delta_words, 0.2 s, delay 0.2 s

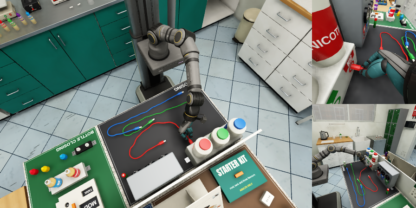R 115 848 224, 41 78 -48, -91 27 -33, 0, tips 9 36 103, 13 48 107, 5 37 53. Base. Camera 899, -6 89 45, 100 6 0

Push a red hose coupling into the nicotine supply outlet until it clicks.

R left 3 up 1 away 2 tipnear 1 ccw 1 open 1t506521491i506471486m500500499 B500500500
